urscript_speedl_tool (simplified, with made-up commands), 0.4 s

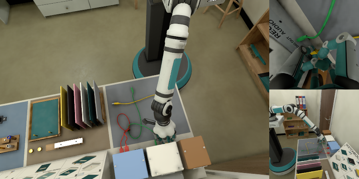R 126 888 107, 15 88 -45, 97 -4 25, 11, tips 0 -12 149, 26 -8 108, 8 12 148, -5 13 148, 20 6 93. Base. Camera 927, -3 91 40, 100 4 0

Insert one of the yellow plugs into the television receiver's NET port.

speedl(in_tool([-0.005, -0.001, 0.002, -0.04, 0.00, 0.03]), a=5)
rq_move(255)
set_thumb([0.000, 0.000, 0.000])
set_index([0.000, 0.000, 0.000])
set_middle([0.000, 0.000, 0.000])
set_ring([0.000, 0.000, 0.000])
set_little([0.000, 0.000, 0.000])
set_base([0.000, 0.000, 0.000])
